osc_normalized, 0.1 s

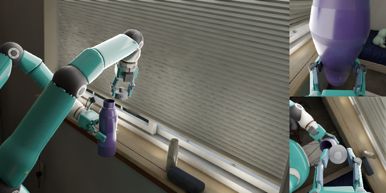R 557 -88 315, 18 37 -91, 90 -43 0, 48. L 532 -63 136, 27 -91 -31, -96 -29 0, 66. Camera -216 -1011 726, 66 68 -33, 74 -67 9

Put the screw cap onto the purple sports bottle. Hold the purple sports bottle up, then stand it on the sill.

[-0.064, 0.048, -0.001, 0.000, -0.004, 0.079, 0.19, -0.010, -0.008, 0.001, 0.000, -0.001, -0.006, -0.17]
